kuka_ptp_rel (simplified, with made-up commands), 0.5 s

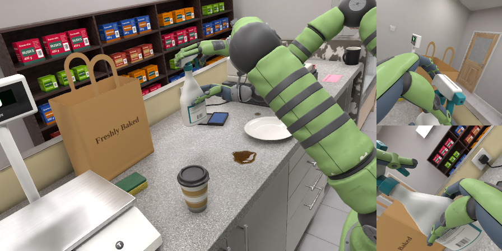R joints -9 41 11 107 -7 -42 64, 750 82 180, 41 90 -12, 91 -42 0, 60, tips 14 4 147, 22 78 145, 5 79 145. L joints -12 44 38 84 -114 104 156, 753 70 313, 82 18 -54, -3 -94 -35, 101, tips 14 18 143, 23 -98 144, 7 -97 144. Torso joints 429. Camera 6 724 558, 70 -57 -44, -67 -73 -13

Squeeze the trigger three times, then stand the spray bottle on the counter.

R: GRIP(44.1)
L: GRIP(102.7)
L: SET_thumb({thumb_x -0.3, thumb_y -0.7, thumb_z 0.2})
L: SET_index({index_x 0.1, index_y 0.9, index_z 0.1})
